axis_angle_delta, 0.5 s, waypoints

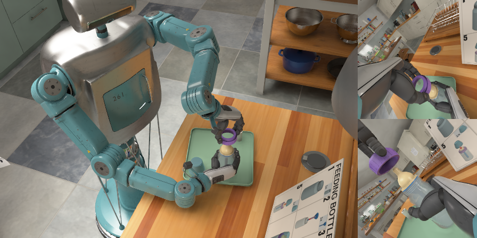R 532 91 73, -46 89 -1, 89 46 0, 18, tips 15 26 123, 21 66 124, 4 52 124. L 553 57 198, 0 0 -100, -20 -98 0, 51, tips 15 -13 124, 22 -78 126, 3 -80 125. Base. Camera 1025 -592 1067, -52 49 -70, 73 68 -6

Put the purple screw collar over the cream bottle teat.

right position: 0.0 0.0 0.0; gripper: 0.4; thumb: 0.0 0.7 -0.1; index: 0.0 -0.2 -0.1; middle: 0.0 -0.3 -0.1
left position: 0.0 -0.2 -5.3; gripper: 3.6; thumb: 0.1 -1.6 -0.2; index: -0.1 1.1 -0.1; middle: 0.0 0.6 -0.1
